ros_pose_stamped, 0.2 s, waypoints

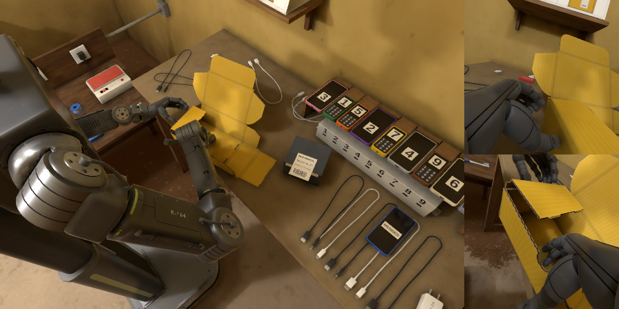R 371 -15 870, -15 -9 -98, 74 65 -17, 73, tips 13 -7 103, 18 90 104, 4 68 105, -11 94 102, -23 88 86. L 406 141 913, 49 -74 -46, -87 -46 -19, 47, tips 12 -10 104, 18 -69 105, 3 -69 105, -10 -70 102, -23 -72 92. Base. Camera 167 -533 1668, 29 46 -84, 77 -64 -9
right_pose: {position: {x: 0.3711, y: -0.0151, z: 0.8700}, orientation: {x: -0.413, y: -0.907, z: 0.072, w: 0.049}}
right_gripper: {position: 0.0727}
right_thumb: {thumb_x: 0.0128, thumb_y: -0.0065, thumb_z: 0.1028}
right_index: {index_x: 0.0181, index_y: 0.0896, index_z: 0.1035}
right_middle: {middle_x: 0.0036, middle_y: 0.0679, middle_z: 0.1055}
right_ring: {ring_x: -0.0107, ring_y: 0.0935, ring_z: 0.1016}
right_little: {little_x: -0.0235, little_y: 0.0880, little_z: 0.0857}
left_pose: {position: {x: 0.4058, y: 0.1414, z: 0.9132}, orientation: {x: 0.706, y: -0.482, z: 0.481, w: 0.194}}
left_gripper: {position: 0.0472}
left_thumb: {thumb_x: 0.0117, thumb_y: -0.0095, thumb_z: 0.1043}
left_index: {index_x: 0.0177, index_y: -0.0694, index_z: 0.1051}
left_middle: {middle_x: 0.0032, middle_y: -0.0693, middle_z: 0.1048}
left_ring: {ring_x: -0.0104, ring_y: -0.0701, ring_z: 0.1021}
left_little: {little_x: -0.0230, little_y: -0.0715, little_z: 0.0917}
base: {forward: 0.0000, left: 0.0000, turn_left: 0.000}

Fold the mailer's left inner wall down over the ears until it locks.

right_pose: {position: {x: 0.3702, y: -0.0171, z: 0.8592}, orientation: {x: -0.412, y: -0.905, z: 0.087, w: 0.060}}
right_gripper: {position: 0.0806}
right_thumb: {thumb_x: 0.0132, thumb_y: -0.0062, thumb_z: 0.1029}
right_index: {index_x: 0.0181, index_y: 0.0836, index_z: 0.1055}
right_middle: {middle_x: 0.0026, middle_y: 0.1034, middle_z: 0.1025}
right_ring: {ring_x: -0.0099, ring_y: 0.0866, ring_z: 0.1036}
right_little: {little_x: -0.0234, little_y: 0.0882, little_z: 0.0857}
left_pose: {position: {x: 0.4133, y: 0.1410, z: 0.9056}, orientation: {x: 0.696, y: -0.472, z: 0.455, w: 0.292}}
left_gripper: {position: 0.0471}
left_thumb: {thumb_x: 0.0138, thumb_y: -0.0097, thumb_z: 0.1043}
left_index: {index_x: 0.0177, index_y: -0.0693, index_z: 0.1054}
left_ring: {ring_x: -0.0104, ring_y: -0.0702, ring_z: 0.1021}
left_little: {little_x: -0.0229, little_y: -0.0706, little_z: 0.0917}
base: {forward: 0.0001, left: 0.0000, turn_left: 0.000}
